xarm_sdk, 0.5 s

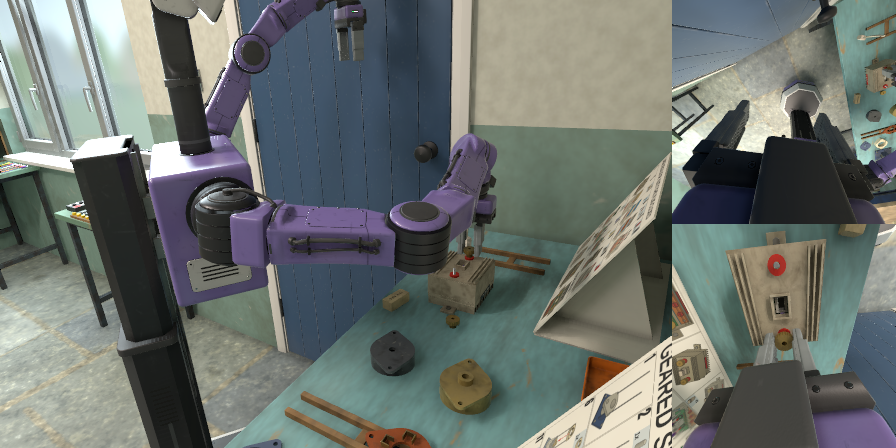R 578 -163 96, 0 0 -100, -65 76 0, 25. L 508 300 503, 0 0 -100, 0 -100 0, 94. Base. Camera 25 -925 543, 29 88 -37, 94 -34 -8
right.set_servo_cartesian([578.0, -163.5, 95.5, -180.0, 0.0, -139.8])
right.set_gripper_position(228)
left.set_servo_cartesian([508.4, 299.9, 503.2, -180.0, -0.1, 0.0])
left.set_gripper_position(850)
base.move(0.0, 0.0, 0.0)

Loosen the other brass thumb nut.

right.set_servo_cartesian([578.5, -163.6, 95.1, -180.0, 0.0, -190.8])
right.set_gripper_position(364)
left.set_servo_cartesian([508.5, 299.9, 503.1, -180.0, -0.1, 0.0])
